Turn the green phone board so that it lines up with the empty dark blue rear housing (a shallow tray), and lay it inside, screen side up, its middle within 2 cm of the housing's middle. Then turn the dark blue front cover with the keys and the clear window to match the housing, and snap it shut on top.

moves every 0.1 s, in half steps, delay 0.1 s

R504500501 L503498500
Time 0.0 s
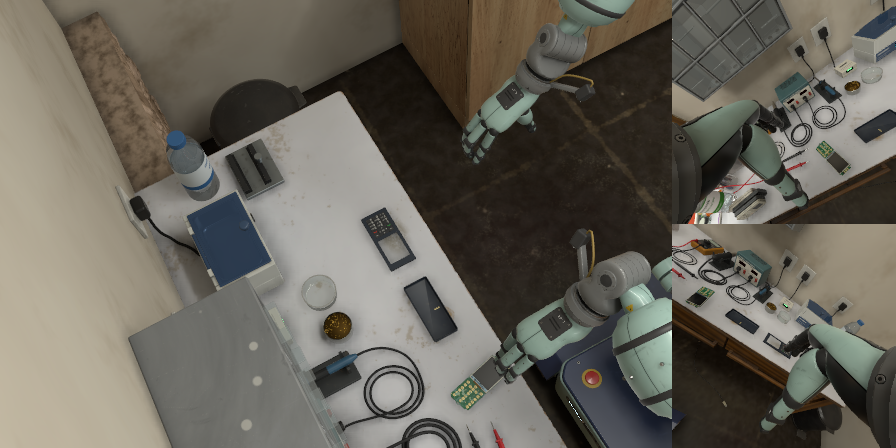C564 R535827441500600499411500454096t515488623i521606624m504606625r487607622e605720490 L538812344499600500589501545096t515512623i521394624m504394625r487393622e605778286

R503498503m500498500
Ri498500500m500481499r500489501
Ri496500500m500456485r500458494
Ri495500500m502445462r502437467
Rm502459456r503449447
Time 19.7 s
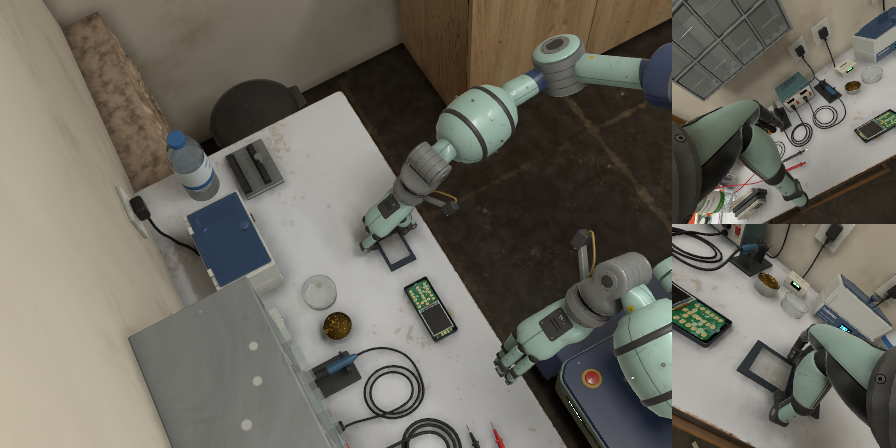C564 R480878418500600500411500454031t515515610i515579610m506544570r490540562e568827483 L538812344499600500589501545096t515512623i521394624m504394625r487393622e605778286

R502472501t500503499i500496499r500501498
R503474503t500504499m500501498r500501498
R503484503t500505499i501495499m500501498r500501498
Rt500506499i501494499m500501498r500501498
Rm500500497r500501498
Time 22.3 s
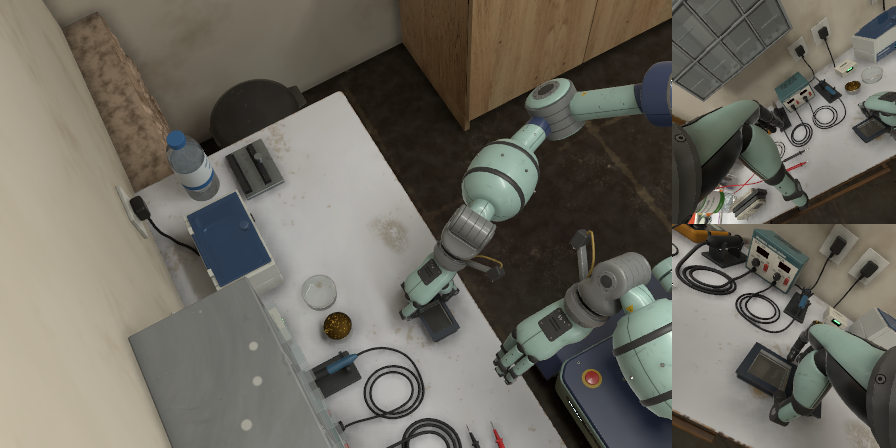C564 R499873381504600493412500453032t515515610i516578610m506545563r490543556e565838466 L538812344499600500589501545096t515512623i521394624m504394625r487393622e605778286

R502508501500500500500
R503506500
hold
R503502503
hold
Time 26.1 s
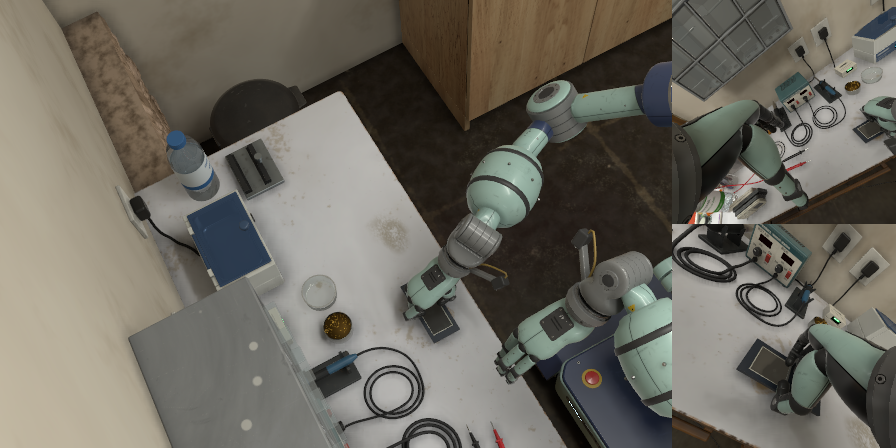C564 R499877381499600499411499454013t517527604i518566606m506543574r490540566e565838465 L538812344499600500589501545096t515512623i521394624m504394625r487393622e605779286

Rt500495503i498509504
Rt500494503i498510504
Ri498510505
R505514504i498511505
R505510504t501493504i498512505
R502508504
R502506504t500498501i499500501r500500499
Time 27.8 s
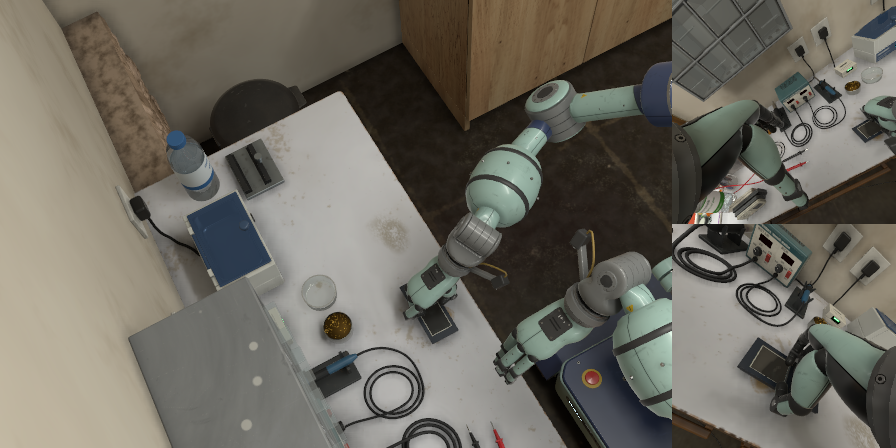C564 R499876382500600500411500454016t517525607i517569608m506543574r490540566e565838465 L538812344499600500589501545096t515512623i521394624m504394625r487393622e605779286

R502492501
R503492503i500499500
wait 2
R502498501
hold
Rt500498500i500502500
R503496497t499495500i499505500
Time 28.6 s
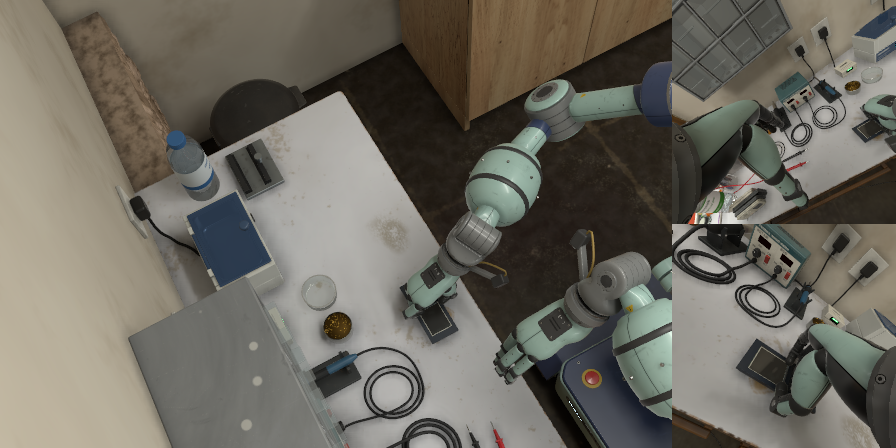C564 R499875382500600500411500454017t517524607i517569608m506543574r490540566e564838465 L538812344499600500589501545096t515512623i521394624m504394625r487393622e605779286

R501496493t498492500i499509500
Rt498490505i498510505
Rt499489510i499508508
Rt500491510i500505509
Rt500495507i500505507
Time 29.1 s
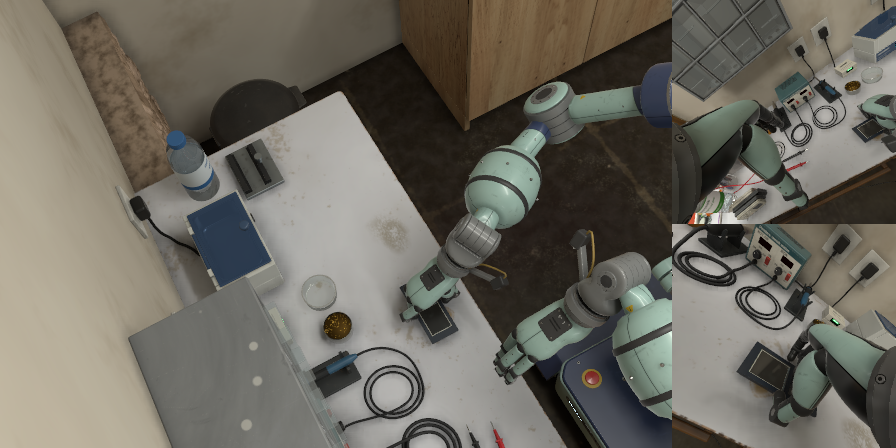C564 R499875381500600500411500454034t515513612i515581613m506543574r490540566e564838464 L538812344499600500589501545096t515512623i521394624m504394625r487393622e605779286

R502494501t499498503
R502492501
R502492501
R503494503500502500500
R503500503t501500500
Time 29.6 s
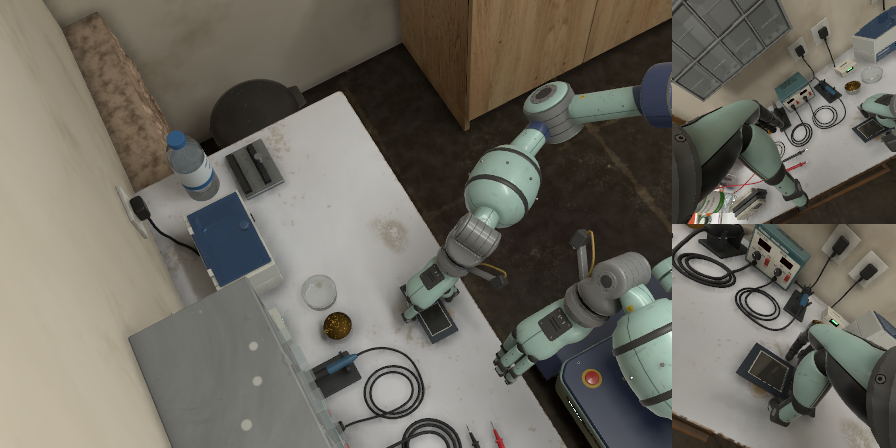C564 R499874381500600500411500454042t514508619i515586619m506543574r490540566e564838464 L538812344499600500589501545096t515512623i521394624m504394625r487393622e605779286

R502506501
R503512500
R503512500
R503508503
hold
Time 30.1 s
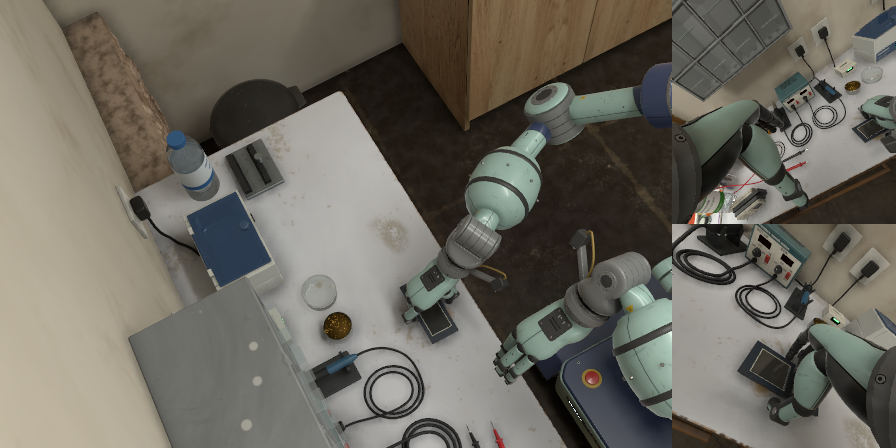C564 R499876381500600500411500455042t516508619i515586619m506543574r490540566e564838464 L538812344499600500589501545096t515512623i521394624m504394625r487393622e605779286

hold
Rt499499500
Rt499501497i500499497
R502502501t499504492i500495492
R502504501t500505492
R503506500t501505493i501495493
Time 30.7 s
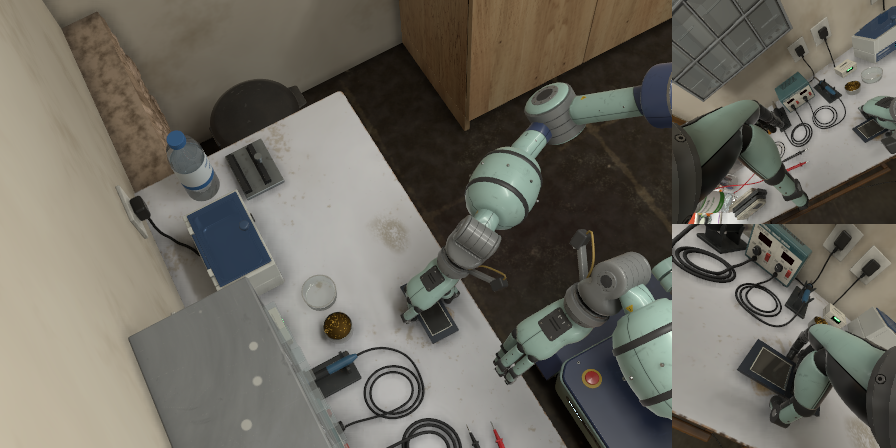C564 R499877381500600500411500455037t515511613i515582614m506543574r490540566e565838464 L538812344499600500589501545096t515512623i521394624m504394625r487393622e605779286

R503504500t501504496
R503502500t500502502i500497501r500500499
R502498501t499504503i500495502m500500497r500500497
R502494501t500506502i501492501
R503492503m500500497r500500497
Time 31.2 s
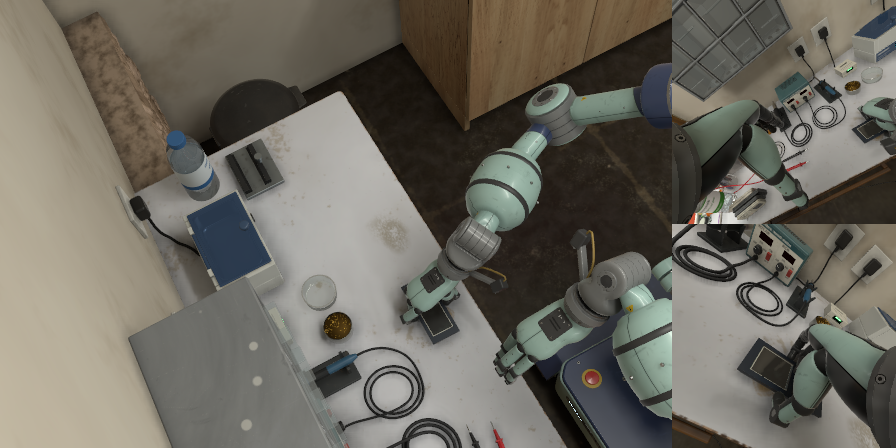C564 R499877380500600500411500455034t515513612i515580612m506543573r490540564e565839464 L538812344499600500589501545096t515512623i521394624m504394625r487393622e605779286

R503490503t501507498i501493498m500500497r500500497
R502488501m500500497
Rm500500497r500500497
Rt500507499m500500497r500501497
hold
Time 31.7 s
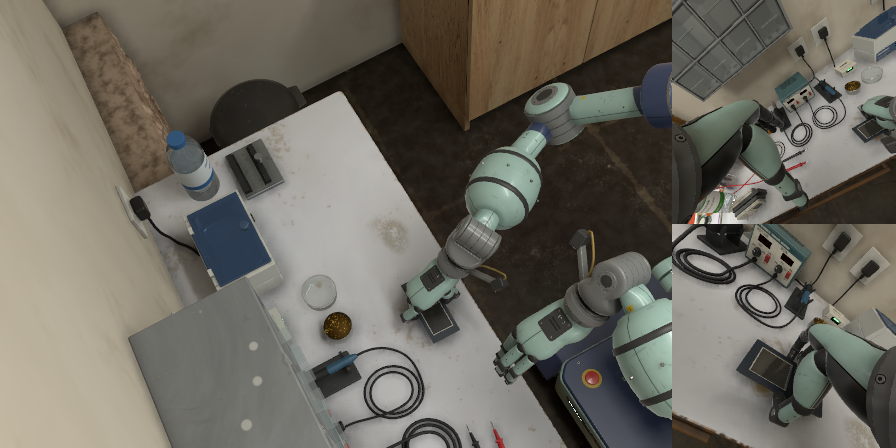C564 R499876381500600500411500455033t516514611i516580612m506543568r490541560e564838464 L538812344499600500589501545096t515512623i521394624m504394625r487393622e605779286

Rm500500497r500501497
hold
hold
Rm500501498r500501499
hold
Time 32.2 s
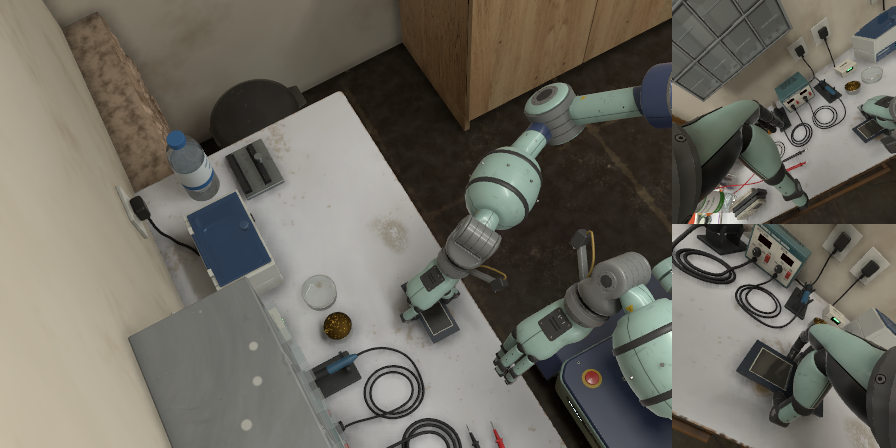C564 R499876381500600500411500455033t515514611i516580612m506543564r490542556e564838464 L538812344499600500589501545096t515512623i521394624m504394625r487393622e605779286

hold
R503502503496500499500
R503504503494500498500
R500506503494500498500
R502504501496500499500
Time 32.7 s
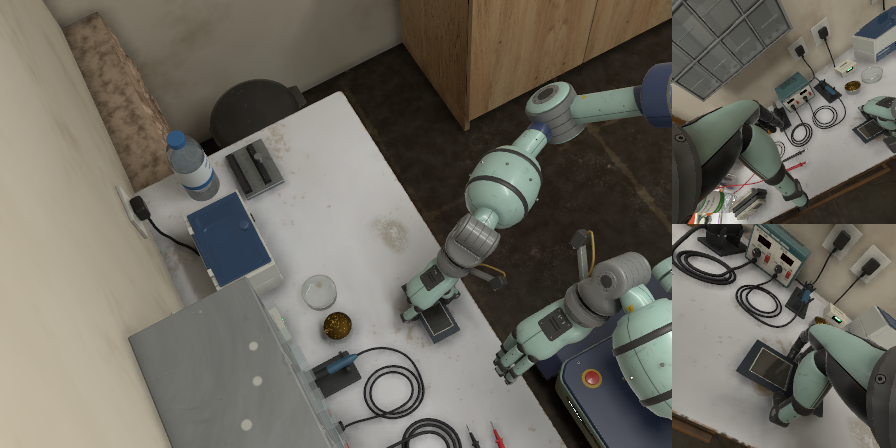C564 R499877381501600497411500455034t515514611i516580612m506544563r490543556e565839464 L538812344499600500589501545096t515512623i521394624m504394625r487393622e605779286

hold
hold
R502498501498500499500
hold
hold
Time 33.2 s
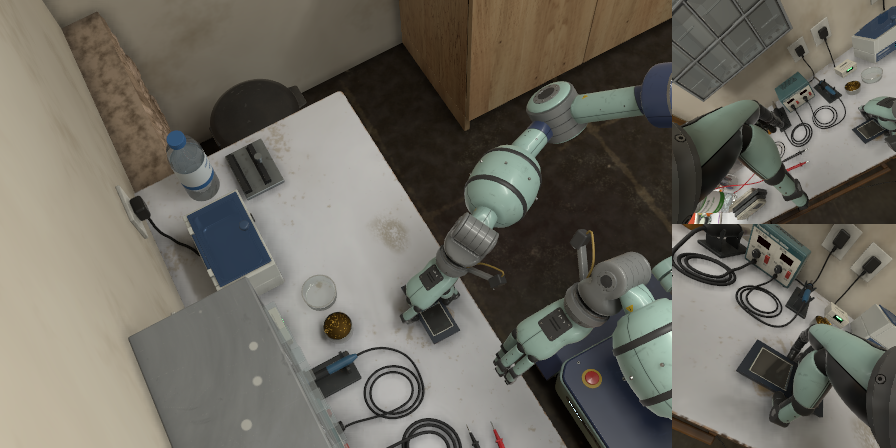C564 R499877380502600495411500455034t515514611i516580612m506544563r490543556e565839465 L538812344499600500589501545096t515512623i521394624m504394625r487393622e605779286

Rt500505499i500495499
R503496503t500502500i500498500
R503494503t500500501i500500501
R503494503t500499502i500501502
R502490501i500501502
R502486501t500500502i500501503
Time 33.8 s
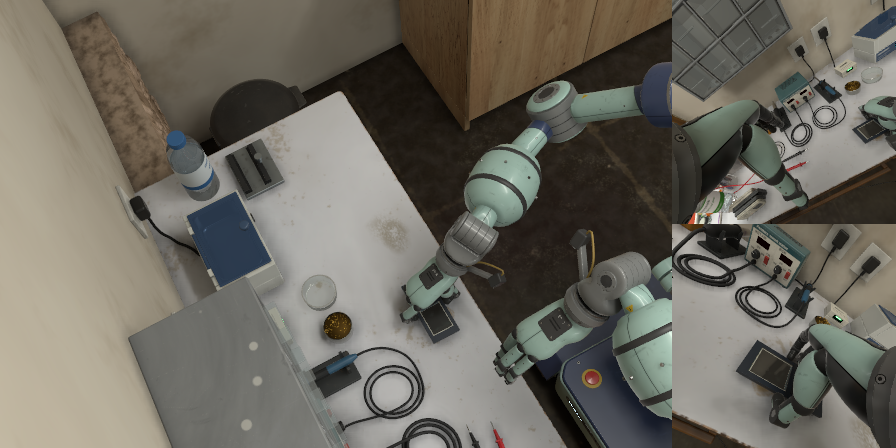C564 R499877381502600495411500455036t515512613i515582613m506544563r490543556e565839465 L538812344499600500589501545096t515512623i521394624m504394625r487393622e605779286

R503478500t499497506i500502505
R504470501t500496507i500504507m500499503r500499503
R511454506502500501500i500504505m500500506r500498506
R521438512m500500506r500497506
R539430519503500503500t500499500m500500506r500499506
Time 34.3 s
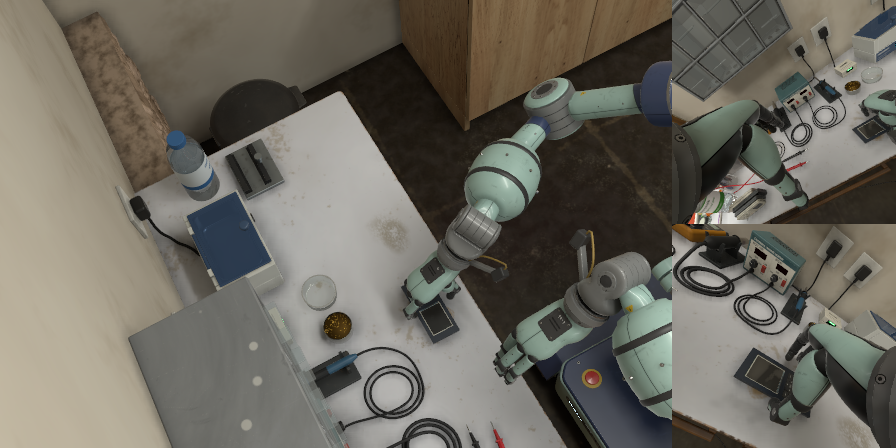C564 R500868381502600496411500455042t515508620i515587621m506544567r490541560e564837466 L538812344499600500589500545096t515512623i521394624m504394625r487393622e605779286

R549430525t500498500m500500505r500500504
R555436527504500501500m500500504r500500503
R552444528504500501500t500499500r500500502e493478518
R542460522504500501500
R527474514m500500501
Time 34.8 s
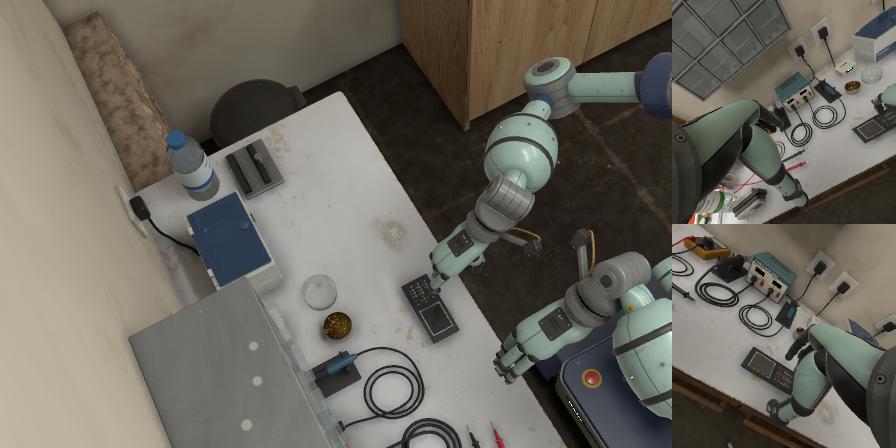C564 R512852387499600499411499455044t515506620i515587621m506544573r490540566e564831473 L538812344499600500589500545096t515512623i521394624m504394625r487393622e605779286

R513486506
R506494502
hold
hold
hold
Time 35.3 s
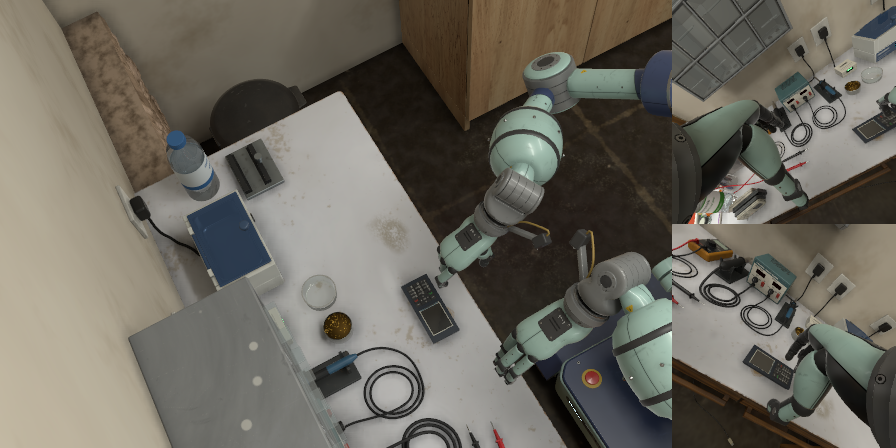C564 R515850388500600500411499455044t515506620i515587621m506544574r490540566e563829475 L538812344499600500589500545096t515512623i521394624m504394625r487393622e605779286

hold
hold
hold
hold
hold
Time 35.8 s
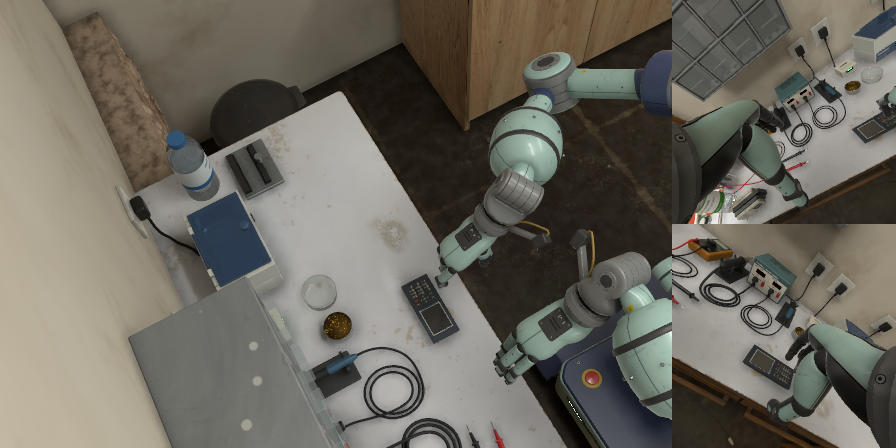C564 R515850389500600500411500455044t515506620i515587621m506544574r490540566e563829475 L538812344499600500589501545096t515512623i521394624m504394625r487393622e605779286

done
